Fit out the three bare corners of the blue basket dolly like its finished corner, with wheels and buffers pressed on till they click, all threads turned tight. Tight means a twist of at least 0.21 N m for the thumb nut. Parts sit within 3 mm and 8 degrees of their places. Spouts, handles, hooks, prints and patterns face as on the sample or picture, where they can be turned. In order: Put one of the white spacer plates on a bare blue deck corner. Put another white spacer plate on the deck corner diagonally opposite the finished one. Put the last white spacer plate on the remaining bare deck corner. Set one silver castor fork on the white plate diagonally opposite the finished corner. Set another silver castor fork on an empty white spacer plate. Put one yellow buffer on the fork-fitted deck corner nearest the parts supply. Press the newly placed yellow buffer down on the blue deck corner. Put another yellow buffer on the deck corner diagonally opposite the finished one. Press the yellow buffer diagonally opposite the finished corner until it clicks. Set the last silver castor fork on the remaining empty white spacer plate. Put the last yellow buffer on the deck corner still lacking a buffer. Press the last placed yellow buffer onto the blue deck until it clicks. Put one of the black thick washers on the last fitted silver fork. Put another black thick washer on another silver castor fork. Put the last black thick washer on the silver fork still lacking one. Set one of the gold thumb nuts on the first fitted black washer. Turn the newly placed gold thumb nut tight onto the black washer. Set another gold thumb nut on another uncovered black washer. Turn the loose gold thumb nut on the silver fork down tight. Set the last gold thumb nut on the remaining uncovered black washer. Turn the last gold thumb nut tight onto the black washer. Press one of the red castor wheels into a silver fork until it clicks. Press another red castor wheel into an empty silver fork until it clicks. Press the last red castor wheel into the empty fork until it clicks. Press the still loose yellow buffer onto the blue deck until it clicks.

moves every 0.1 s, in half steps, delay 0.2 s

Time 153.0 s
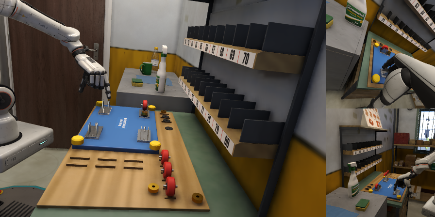C518 R421583538500600499595500468100t522484675i521649676m509562607r486557594l470556585e334491459

R520484489500502500500t500511501i500490501
R541488479500506500500t500511500i500491500
R563492468500508500500t500510500i500489500
R582496459502510500500t500510500i500490500
R593498454500510500500t500511500i500490500
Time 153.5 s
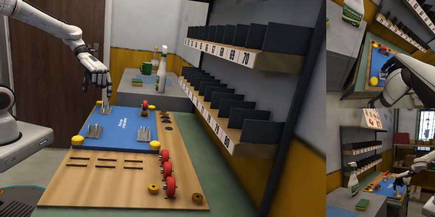C518 R426580535500600499594500466077t522499677i522633678m509562606r486557594l470556585e334491460

R597498453500510498500t500510500i500490500
R599496453500510498500t500509500i500489499
R599498453500512498500t500508498i500489491
R599500453499512496500t500509493i501488483
R597502453499512496500t500510486i502489481
